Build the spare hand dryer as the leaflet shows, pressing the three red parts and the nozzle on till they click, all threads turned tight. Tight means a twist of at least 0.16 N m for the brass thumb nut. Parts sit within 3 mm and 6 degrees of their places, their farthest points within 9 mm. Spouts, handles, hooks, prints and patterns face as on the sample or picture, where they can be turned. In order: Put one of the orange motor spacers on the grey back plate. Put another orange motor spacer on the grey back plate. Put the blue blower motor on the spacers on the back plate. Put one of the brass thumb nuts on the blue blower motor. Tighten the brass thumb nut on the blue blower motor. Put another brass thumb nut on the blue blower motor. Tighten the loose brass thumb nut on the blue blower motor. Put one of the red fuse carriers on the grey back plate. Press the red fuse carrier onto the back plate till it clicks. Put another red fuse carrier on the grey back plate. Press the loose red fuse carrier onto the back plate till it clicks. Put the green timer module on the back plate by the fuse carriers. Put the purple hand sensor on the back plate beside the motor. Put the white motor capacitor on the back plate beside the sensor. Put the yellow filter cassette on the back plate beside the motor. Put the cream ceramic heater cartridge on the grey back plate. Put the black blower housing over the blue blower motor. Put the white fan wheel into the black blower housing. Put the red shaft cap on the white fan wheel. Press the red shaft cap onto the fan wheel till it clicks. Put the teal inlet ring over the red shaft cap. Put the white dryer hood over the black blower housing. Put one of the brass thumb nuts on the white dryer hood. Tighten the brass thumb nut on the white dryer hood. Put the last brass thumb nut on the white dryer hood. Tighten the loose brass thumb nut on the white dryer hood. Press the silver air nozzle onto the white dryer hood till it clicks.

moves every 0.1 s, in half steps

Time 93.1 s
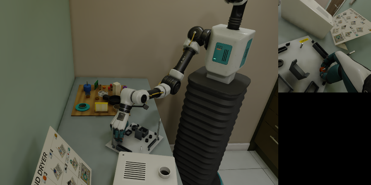C529 R490688461499600499465499406011t514534624i523561625m506559625r490543556l478542551e558644535

hold
Rt501509498i499496499m500496499
Rt500501500i500500499m500499500
Rt500498500i500502500m500502500
R504498501t500496500i500504500m500504500
R504478501t500491499i500509500m500510499r500499502l500499501
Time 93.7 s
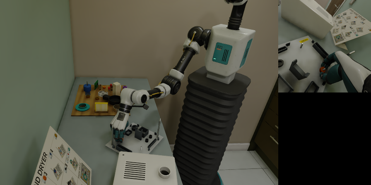C529 R490688461499600499465499406017t514531624i524564625m506562625r490543556l478542551e558644535

R504450501t501490500i500509500m500511499r500498503l500499504
R502418501t501494500i500504500m500507500r500498507l500499503
R502400501r500500504l501499505
R502386499502506501500t500501500r500499503
R501380502502514501500m501499500r500500502l500500503
